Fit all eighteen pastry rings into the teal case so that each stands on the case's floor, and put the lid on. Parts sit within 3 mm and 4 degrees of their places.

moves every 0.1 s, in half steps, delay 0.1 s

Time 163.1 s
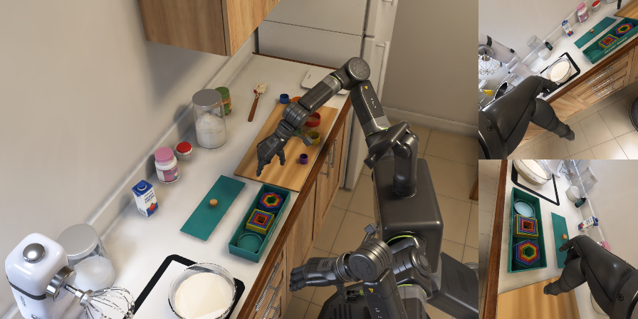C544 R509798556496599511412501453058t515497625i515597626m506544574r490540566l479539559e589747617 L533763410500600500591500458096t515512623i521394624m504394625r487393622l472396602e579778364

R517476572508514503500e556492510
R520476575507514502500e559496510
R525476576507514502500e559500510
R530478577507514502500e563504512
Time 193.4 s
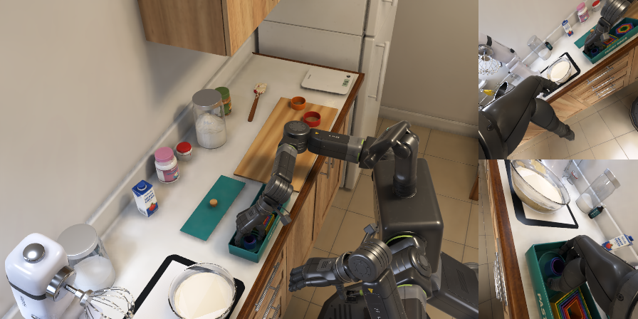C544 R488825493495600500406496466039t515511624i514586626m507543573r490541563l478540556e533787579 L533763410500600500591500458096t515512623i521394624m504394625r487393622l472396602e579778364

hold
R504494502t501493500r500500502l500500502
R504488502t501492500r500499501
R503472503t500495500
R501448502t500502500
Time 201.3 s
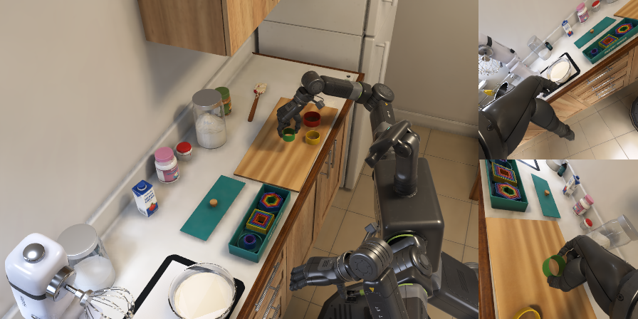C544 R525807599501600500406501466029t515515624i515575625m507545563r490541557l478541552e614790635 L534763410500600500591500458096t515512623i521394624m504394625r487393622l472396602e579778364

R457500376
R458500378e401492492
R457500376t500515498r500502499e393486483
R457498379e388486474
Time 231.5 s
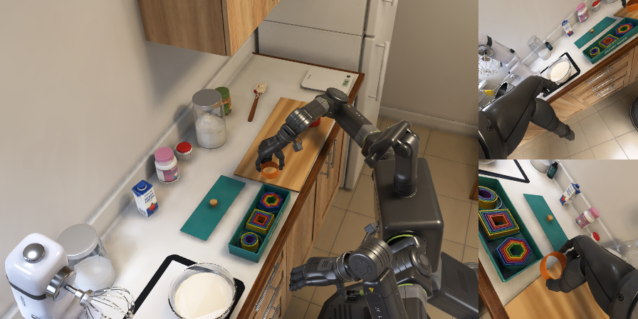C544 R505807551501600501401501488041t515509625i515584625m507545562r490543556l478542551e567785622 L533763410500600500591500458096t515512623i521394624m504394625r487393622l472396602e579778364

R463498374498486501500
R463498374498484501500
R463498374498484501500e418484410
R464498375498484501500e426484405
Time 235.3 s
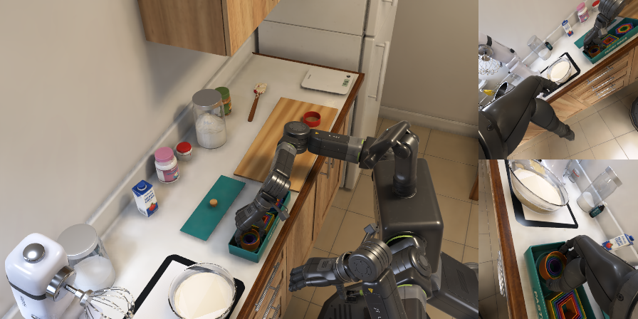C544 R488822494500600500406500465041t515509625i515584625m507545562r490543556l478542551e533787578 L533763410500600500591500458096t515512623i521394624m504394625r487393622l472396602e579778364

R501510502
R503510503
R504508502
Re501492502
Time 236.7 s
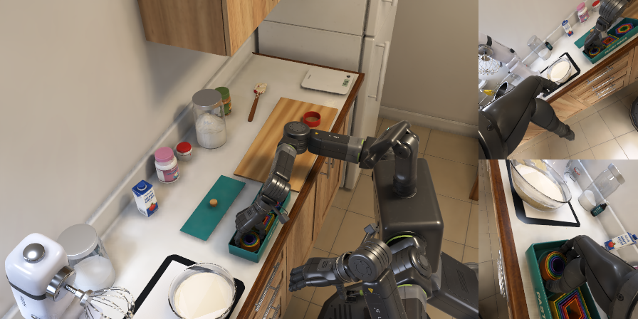C544 R488825494500600500406500465045t515506624i515587625m507545562r490543556l478542551e533788579 L533763410500600500591500458096t515512623i521394624m504394625r487393622l472396602e579778364

Rt500491500i500510500m500499505r500499502l500499501
Rt500491500i500509500m500499506r500498506l501498505
Rm500500506r500498505l500498504
Rm500500506r500499507l501499506
R503492503m500499505r500499505
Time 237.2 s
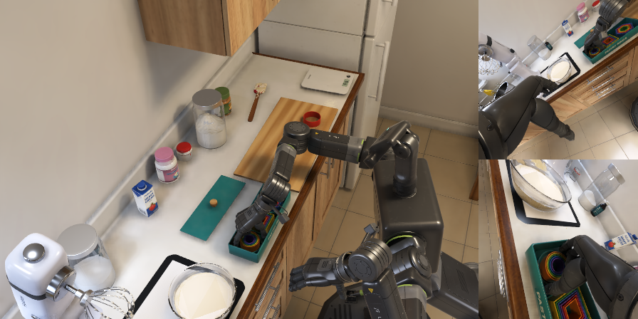C544 R488825494500600500406500465059t515496624i515597625m507544570r490541562l478540556e533788579 L533763410500600500591500457096t515512623i521394624m504394625r487393622l472396602e579778364

R503484503m500499504l501499504
R501464502r500500502l500500502
R503444503r500500501l500500501
R507430515
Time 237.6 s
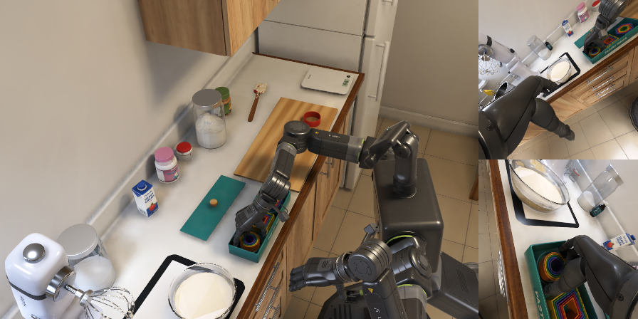C544 R488819494500600500406500465059t515496624i515597625m507543574r490540566l479539559e533784578 L533763410500600500591500457096t515512623i521394624m504394625r487393622l472396602e579778364

R517428533
R529444565500502500500
R541466594
R549484616e552502600
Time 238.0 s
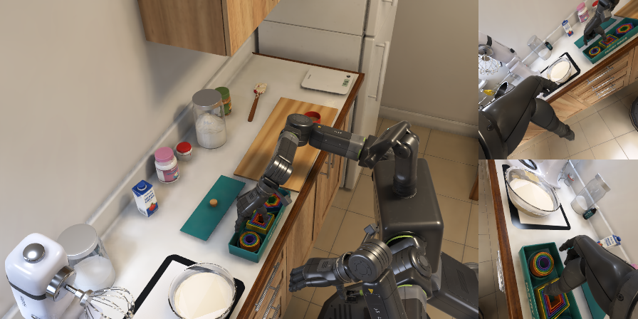C544 R492808503499600500406500466059t515496624i515597625m507543574r490540566l479539559e538780588 L533763410500600500591500458096t515512623i521394624m504394625r487393622l472396602e579778364

R554494625500502500500e564508606
R556498626499504498500e577514608
R556500623e586516600
R556500623502502499500e596516594
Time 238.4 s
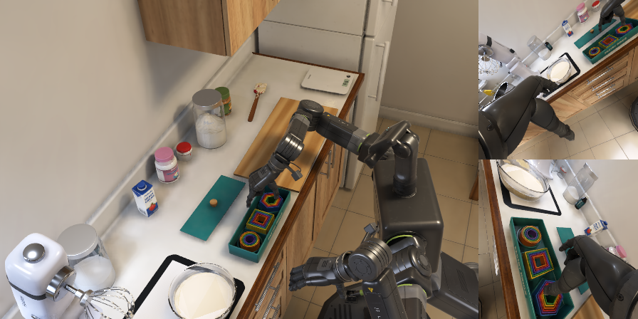C544 R504807531499600499405499468059t515496624i515597625m507543574r490540566l479539559e553783611 L533763410500600500591500457096t515512623i521394624m504394625r487393622l472396602e579778364

R556498626502502499500e608518589
R556500626502504499500e620516582
R554500628e624520568
R554498628e635518559
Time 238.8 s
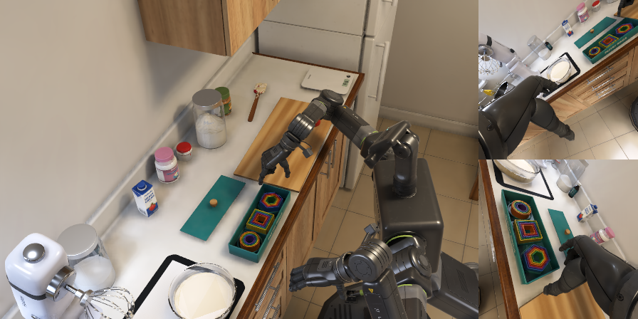C544 R515807557499600500405499470059t515496624i515597625m507543574r490540566l479539559e577786627 L533762410500600500591500457096t515512623i521394624m504394625r487393622l472396602e580778363

R556500626500502497500e637520546
R553498623499504498500e637512530
R553498623500504500500
R554498625500504500500
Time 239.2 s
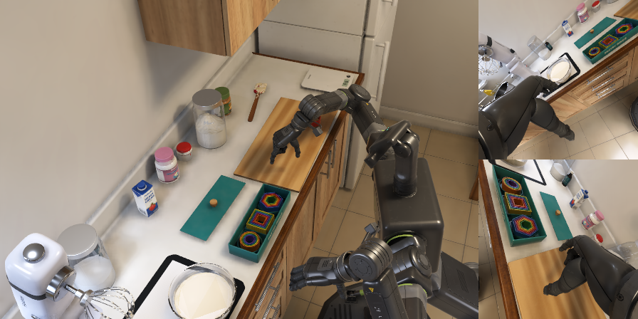C544 R526807582499600500404499472059t515496624i515597625m507543574r490540566l479539559e606790634 L533762410500600500591500457096t515512623i521394624m504394625r487393622l472396602e579778364

R553500623
R550500623502502499500
R551498624502504499500e588510485
R552498622e571514484
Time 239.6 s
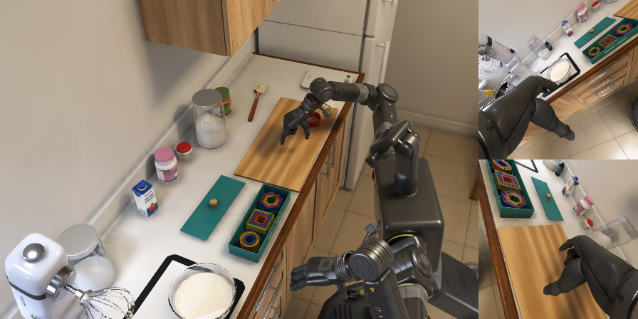C544 R538807608500600500403500474059t515496624i515597625m507543574r490540566l479539559e629791633 L534763410500600500591500458096t515512623i521394624m504394625r487393622l472396602e579778364

R551500624
R551500624502502499500
R551502624502504499500
R549512616
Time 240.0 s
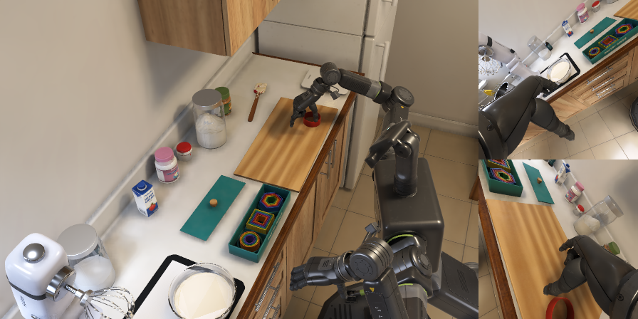C544 R547807630500600500403500476059t515496624i515597625m507543574r490540566l479539559e639792629 L534762410500600500591500457096t515512623i521394624m504394625r487393622l472396602e579778364

R546524608502504499500
R533530582
R522532553e506510498
R508524525e506506498
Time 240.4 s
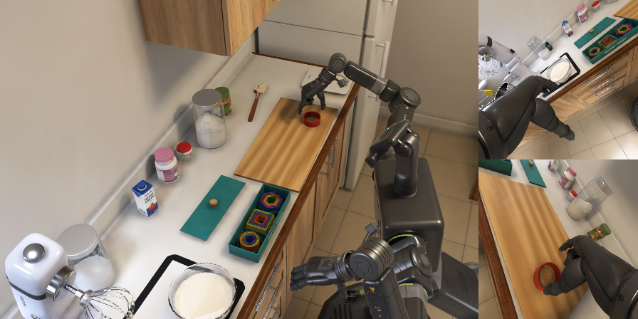C544 R556813651500600500403500478059t515496624i515597625m507543574r490540566l479539559e643793628 L534762410500600500591500458096t515512623i521394624m504394625r487393622l472396602e579778364

R501514507e506502498
R499504498500500500500e500502500
Re500502500
hold
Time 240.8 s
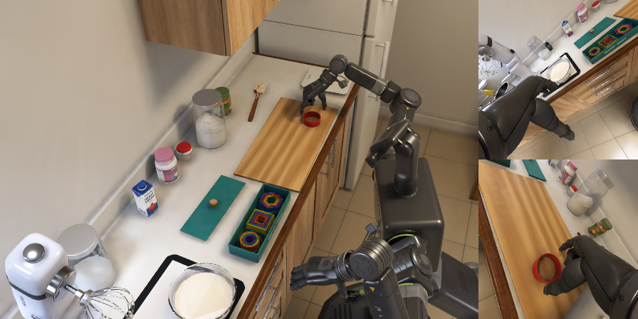C544 R557815652500600500403500477059t515496624i515597625m507543574r490540566l479539559e643794628 L534763410500600500591500458096t515512623i521394624m504394625r487393622l472396602e579778364

R497498500
hold
hold
hold
R495500497
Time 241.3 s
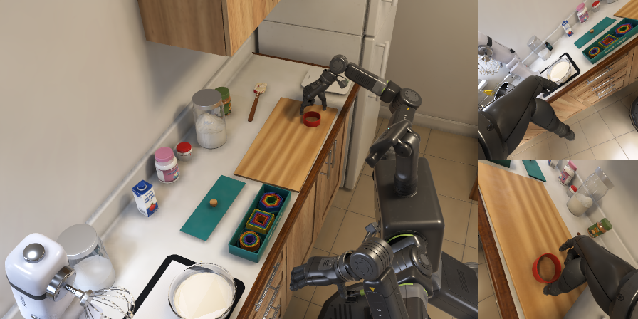C544 R557815653500600500403500478059t515496624i515597625m507543574r490540566l479539559e643793628 L534762410500600500591500458096t515512623i521394624m504394625r487393622l472396602e579778364

R493500495
hold
hold
hold
R499506498
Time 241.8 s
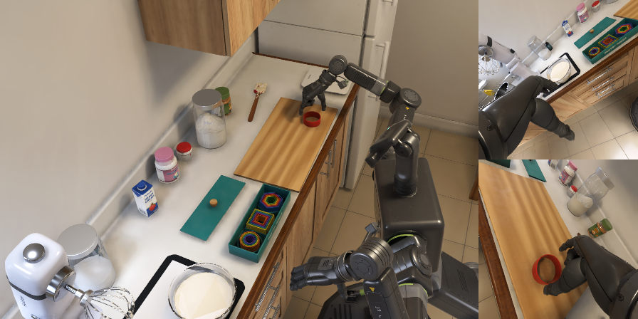C544 R556815652500600500403500477059t515496624i515597625m507543574r490540566l479539559e643793628 L534762410500600500591500458096t515512623i521394624m504394625r487393622l472396602e579778364

R500514497
R502522499
R500526500
R499528498
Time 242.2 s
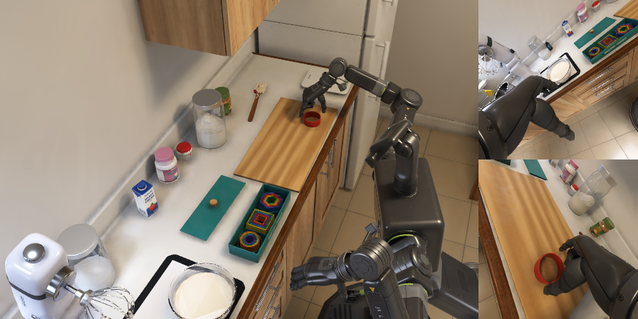C544 R557819652500600500403500478059t515496624i515597625m507543574r490540566l479539559e645793627 L534762410500600500591500458096t515512623i521394624m504394625r487393622l472396602e579778364

R499526498
R499518498
R497512500
hold
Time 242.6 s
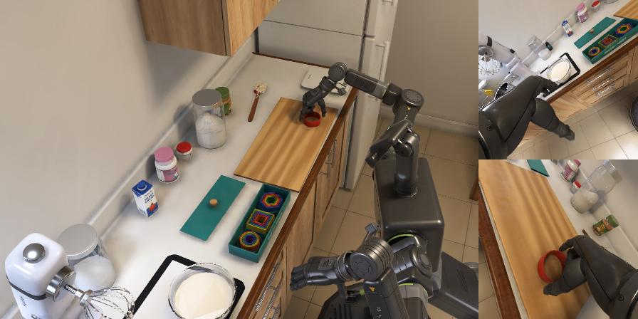C544 R557824652500600500403500478059t515496624i515597625m507543574r490540566l479539559e646794627 L534762410500600500591500458096t515512623i521394624m504394625r487393622l472396602e579778364

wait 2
Rt500505500i500495500
Rt500511500i500489500
Rt500511500i500489500
Rt500503500i500497500
